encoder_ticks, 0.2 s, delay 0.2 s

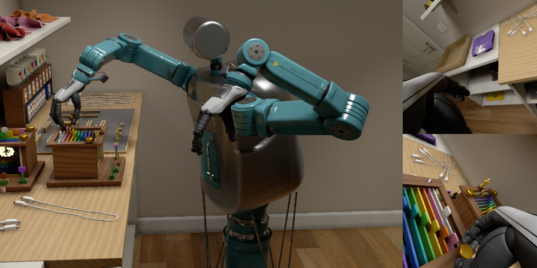R joints 133 40 -105 105 83 -65 53, 584 -140 154, -1 0 -100, 97 26 -1, 22, tips 15 29 124, 24 66 126, 6 66 125. L joints 92 123 -32 130 104 -91 39, 297 469 246, 0 0 -100, -91 -42 0, 96, tips 15 12 123, 21 -106 124, 4 -106 125. Torso joints 177. Base. Camera 705 1598 638, -30 -91 -30, -95 31 1
3563,2503,855,3238,2997,1312,2653,22,15,29,124,24,66,126,6,66,125,3092,3446,1682,3521,3230,1011,2491,96,15,12,123,21,-106,124,4,-106,125,177,0,0,2048

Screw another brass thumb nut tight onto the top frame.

3594,2439,821,3241,2949,1211,2920,2,16,43,121,23,60,124,6,61,123,3091,3445,1682,3522,3229,1011,2492,96,15,12,123,21,-106,124,4,-106,125,177,0,0,2048
